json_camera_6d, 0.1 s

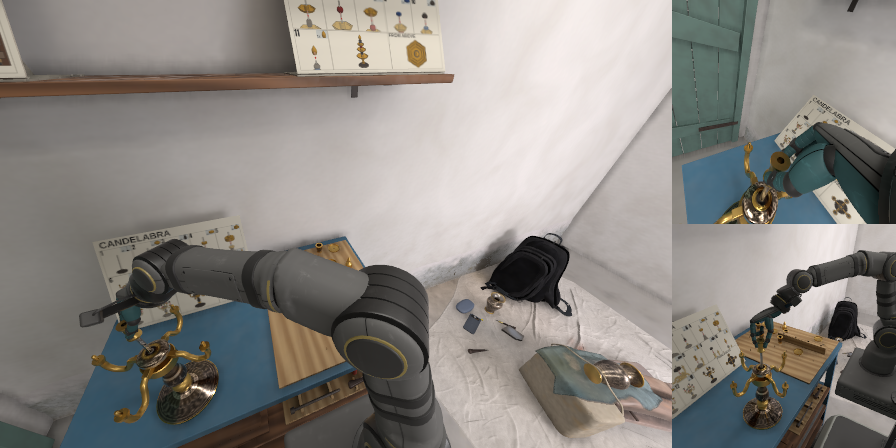R -388 196 423, -28 92 26, -77 -38 51, 5, tips 16 26 105, 16 49 106, 6 38 53. Base. Camera 707, 0 -81 -59
{"arm": {"position": [-0.388, 0.196, 0.423], "rotation": [-0.570, 0.063, -0.819, -0.773, -0.378, 0.509], "gripper": 0.005, "thumb": [0.016, 0.026, 0.105], "index": [0.016, 0.049, 0.106], "middle": [0.006, 0.038, 0.053]}, "base": [0.000, 0.000, 0.000]}

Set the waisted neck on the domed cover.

{"arm": {"position": [-0.388, 0.201, 0.426], "rotation": [-0.570, 0.063, -0.819, -0.773, -0.379, 0.509], "gripper": 0.000, "thumb": [0.018, 0.040, 0.101], "index": [0.016, 0.034, 0.100], "middle": [0.006, 0.038, 0.053]}, "base": [0.000, 0.000, 0.000]}
